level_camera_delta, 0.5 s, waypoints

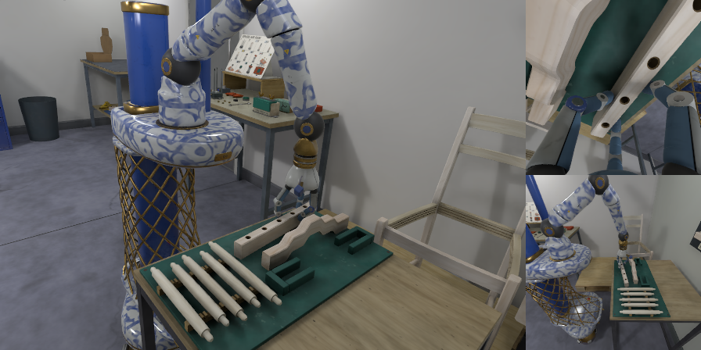R 128 458 814, 0 100 0, -74 0 68, 55, tips 0 -8 146, 39 28 147, -41 29 147. Base. Camera 493, 3 39 92, 100 -7 0

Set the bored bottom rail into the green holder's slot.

R500490500500500500484t500522486i490479497m510479497 B500500500
